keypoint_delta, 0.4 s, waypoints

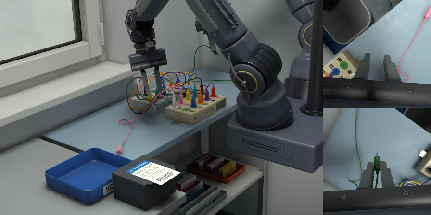R 178 542 1994, 23 97 2, -2 2 -100, 13. L -45 562 1586, 15 98 -15, -98 12 -16, 25. Base. Camera 707, -1 36 93, 100 3 0

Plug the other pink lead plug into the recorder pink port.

R407488428426506492424506517 L436539452474464413476471400 B500500500
